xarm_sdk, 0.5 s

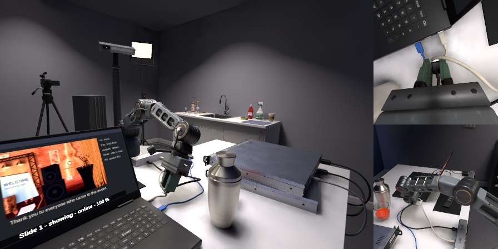R 348 -558 983, -33 -30 -90, -57 82 -6, 19. Camera 383 -1117 1293, 4 98 -18, 100 -3 3
arm.set_servo_cartesian([347.8, -558.4, 983.1, -176.2, -26.1, -146.7])
arm.set_gripper_position(172)

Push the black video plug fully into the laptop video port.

arm.set_servo_cartesian([356.7, -543.5, 999.0, -173.2, -15.9, -166.6])
arm.set_gripper_position(0)
